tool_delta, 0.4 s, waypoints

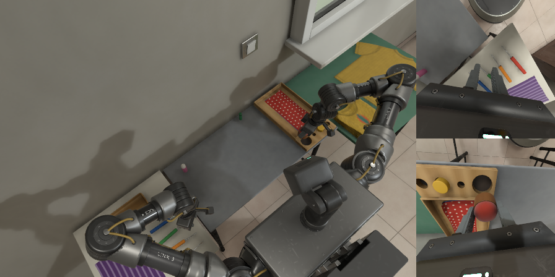R 296 1212 713, -20 97 15, -59 0 -80, 48. L -204 1150 305, 0 100 0, -29 0 -96, 26. Base. Camera 2083, -11 86 50, 99 12 0

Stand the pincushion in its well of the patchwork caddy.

R524501516500500500490 L500500500 B500500500
